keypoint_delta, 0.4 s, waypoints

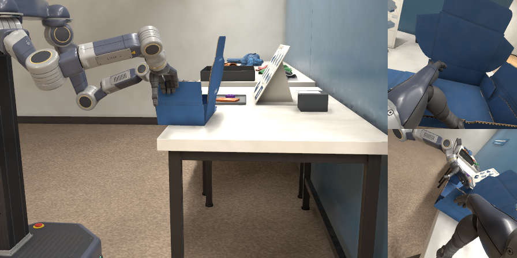R -112 194 1401, 4 98 17, 19 -17 97, 96, tips 15 -19 119, 21 113 120, 4 113 121, -13 114 118, -27 108 100. L -56 233 1659, 19 56 -81, -98 12 -15, 96, tips 15 36 107, 21 -129 107, 4 -130 109, -12 -131 104, -31 -125 83. Base. Camera 1090, 0 21 98, 100 1 0

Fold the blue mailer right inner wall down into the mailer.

R499488494499500502500499501t500501500i500499499m500502500r500499501l499503497 L500500500500500499500501499t500500500i500501501m500500500r500500500l500500500 B500500500
